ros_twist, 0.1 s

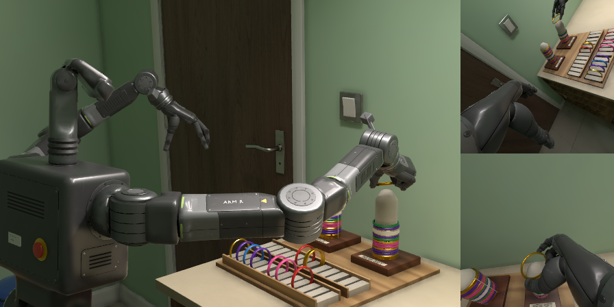R 721 -421 237, 37 56 -74, 84 -54 0, 42, tips 15 8 125, 15 86 125, 6 45 62, -10 43 56, -22 41 51. L 565 154 295, 0 0 -100, -73 68 0, 96, tips 15 12 123, 21 -106 124, 4 -106 125, -13 -107 122, -28 -104 102. Base. Camera -743 -1186 691, 73 65 -22, 66 -75 -3

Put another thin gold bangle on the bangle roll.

right_twist: {linear: {x: -0.002, y: 0.004, z: -0.081}, angular: {x: 0.06, y: -0.07, z: 0.00}}
right_gripper: {position: 0.027}
right_thumb: {thumb_x: 0.000, thumb_y: 0.000, thumb_z: 0.000}
right_index: {index_x: 0.000, index_y: 0.000, index_z: 0.000}
right_middle: {middle_x: 0.000, middle_y: 0.000, middle_z: 0.000}
right_ring: {ring_x: 0.000, ring_y: 0.000, ring_z: 0.000}
right_little: {little_x: 0.000, little_y: 0.000, little_z: 0.000}
left_twist: {linear: {x: -0.001, y: 0.004, z: 0.000}, angular: {x: 0.00, y: 0.00, z: 0.00}}
left_gripper: {position: 0.096}
left_thumb: {thumb_x: 0.000, thumb_y: 0.000, thumb_z: 0.000}
left_index: {index_x: 0.000, index_y: 0.000, index_z: 0.000}
left_middle: {middle_x: 0.000, middle_y: 0.000, middle_z: 0.000}
left_ring: {ring_x: 0.000, ring_y: 0.000, ring_z: 0.000}
left_little: {little_x: 0.000, little_y: 0.000, little_z: 0.000}
cmd_vel: {linear: {x: 0.000, y: 0.000}, angular: {z: 0.00}}
